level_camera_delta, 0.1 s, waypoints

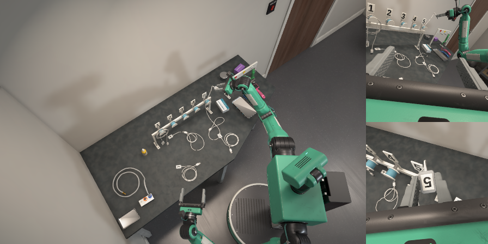R 150 1409 1007, -73 61 31, 39 0 92, 27. L -30 1390 311, 13 7 99, 96 -26 -11, 110. Camera 2578, -5 88 47, 100 6 0

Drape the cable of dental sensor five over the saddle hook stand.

R540540530503496505496 L500500500500500500500
